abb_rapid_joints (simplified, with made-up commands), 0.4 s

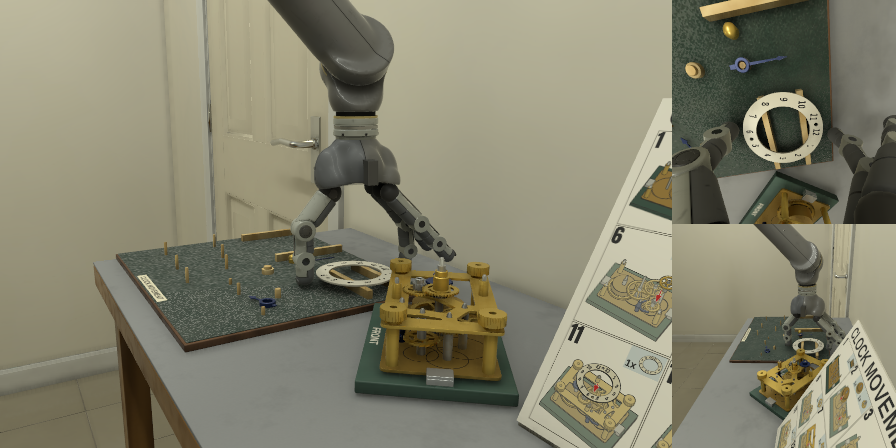R joints -41 60 -30 86 24 51 -7, 642 219 36, 2 -1 -100, 98 -17 2, 123, tips 0 -74 176, 30 124 157, 0 72 178, -30 125 157. Torso joints 877. Base. Camera 267 -438 267, 45 86 -22, 89 -46 1
MoveAbsJ [-41.4,59.5,-30.3,86.1,24.0,51.3,-7.2], v10, fine, tool0;
g_MoveTo 122.6;
Set_thumb [0.0,-74.1,176.0];
Set_index [30.3,124.4,157.0];
Set_middle [0.0,71.8,178.5];
Set_ring [-30.3,124.7,157.0];
Set_torso [876.7];
Set_base [0.0,0.0,0.0];

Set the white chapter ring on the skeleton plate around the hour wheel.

MoveAbsJ [-41.4,59.8,-30.1,86.0,24.2,50.9,-7.2], v10, fine, tool0;
g_MoveTo 112.6;
Set_thumb [0.0,-65.6,176.0];
Set_index [30.3,124.5,156.9];
Set_middle [0.0,64.9,178.5];
Set_ring [-30.3,124.0,157.2];
Set_base [0.1,0.0,0.0];
